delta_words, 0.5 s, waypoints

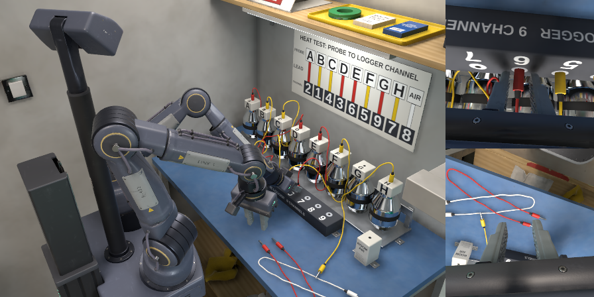R 56 769 830, 9 98 15, -84 0 54, 32. L 226 959 1220, 63 67 40, -54 0 84, 24. Base. Camera 1030, -3 54 84, 100 5 0

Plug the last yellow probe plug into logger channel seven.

R left 1 up 1 tipaway 0 L left 59 up 57 near 22 tipnear 1 cw 1 tipleft 2
